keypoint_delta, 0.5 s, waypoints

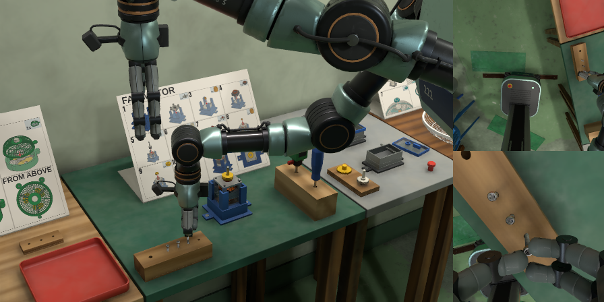R -78 887 1180, 0 100 0, -1 0 100, 0, tips 0 -9 129, 12 8 131, -12 5 129. L -126 419 878, -1 100 2, -20 -2 98, 126, tips 0 75 146, 12 -74 147, -12 -74 147. Base. Camera 964, 1 49 87, 100 -1 0

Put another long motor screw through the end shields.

R502460530496500500496500500t500502499i500497498m500500500 L501501501499500499498500499t500500500i500500500m500500500 B500500500
